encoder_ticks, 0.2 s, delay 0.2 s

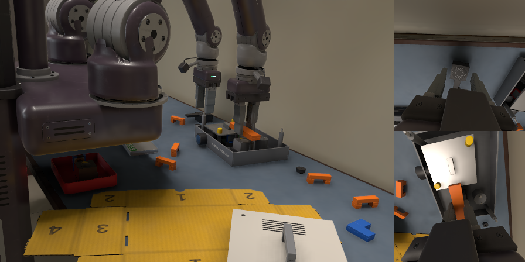R joints -20 21 38 91 0 30 -64, 413 -58 71, 0 0 -100, 99 -10 0, 23. L joints 7 33 32 84 1 31 -12, 474 236 46, 0 0 -100, -8 -100 0, 57. Torso joints 582. Base. Camera -164 -791 360, 49 82 -31, 87 -50 6
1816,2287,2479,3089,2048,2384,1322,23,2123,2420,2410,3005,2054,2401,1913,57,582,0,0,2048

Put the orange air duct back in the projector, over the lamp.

1824,2304,2486,3081,2060,2369,1305,0,2122,2457,2421,2987,2054,2372,1913,57,582,0,0,2048
